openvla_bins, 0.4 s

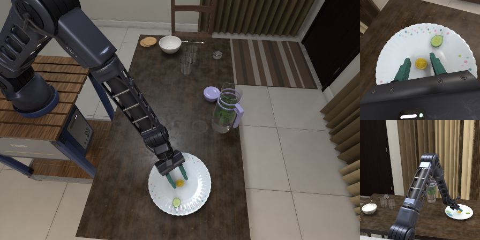R -2 257 830, 41 87 28, -81 48 -32, 50. Camera 878, 0 -56 -83

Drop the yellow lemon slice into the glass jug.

129 133 137 128 128 128 115
